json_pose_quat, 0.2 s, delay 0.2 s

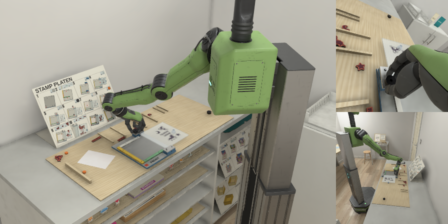R 369 -506 52, -5 -9 -100, -98 -17 6, 18, tips 13 31 124, 24 64 125, 6 64 125, -11 43 56. Base. Camera 425 1130 1067, -12 -87 -49, -99 12 2
{"arm": {"position": [0.369, -0.506, 0.052], "rotation": [0.048, 0.765, -0.643, 0.010], "gripper": 0.018, "thumb": [0.013, 0.031, 0.124], "index": [0.024, 0.064, 0.125], "middle": [0.006, 0.064, 0.125], "ring": [-0.011, 0.043, 0.056]}, "base": [0.000, 0.000, 0.000]}

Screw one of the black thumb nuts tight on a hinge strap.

{"arm": {"position": [0.368, -0.507, 0.053], "rotation": [0.046, 0.787, -0.615, 0.015], "gripper": 0.019, "thumb": [0.013, 0.030, 0.124], "index": [0.024, 0.065, 0.125], "middle": [0.006, 0.066, 0.125], "ring": [-0.010, 0.042, 0.057]}}
